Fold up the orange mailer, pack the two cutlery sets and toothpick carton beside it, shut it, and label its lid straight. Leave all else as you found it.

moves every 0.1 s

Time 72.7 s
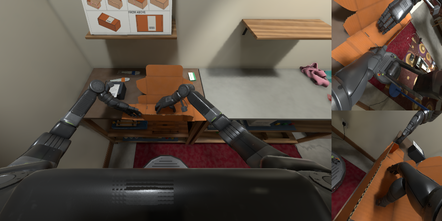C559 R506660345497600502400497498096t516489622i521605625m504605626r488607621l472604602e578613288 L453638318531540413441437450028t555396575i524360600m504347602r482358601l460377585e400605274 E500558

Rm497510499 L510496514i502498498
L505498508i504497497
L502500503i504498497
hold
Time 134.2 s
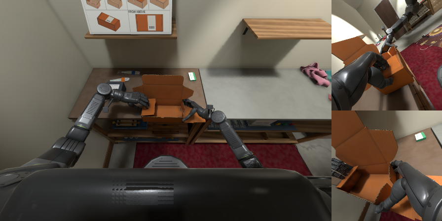C559 R531652341412547497500505600096t514475615i521622614m504621616r488616616l472613596e596623243 L472643340546589498411546503034t515478625i521428625m504430625r488428621l472425609e410613271 E500558

Lm500497501
Lm500497501
L501504500500500503500m500496501
L503511501500500509500
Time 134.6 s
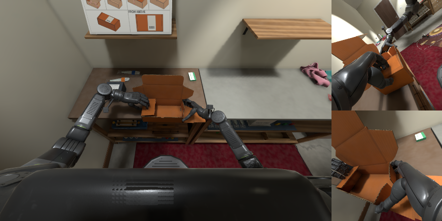C559 R531652341412547497500505600096t514475615i521622614m504621616r488616616l472613596e596623243 L472643340545589498411545503035t515478625i521428625m504428625r488428621l472425609e410613271 E500558

L505516501501500513500
L505518501501500516500
L503517500500500517500m500501500
L502517500500500518500i500501500m500502500
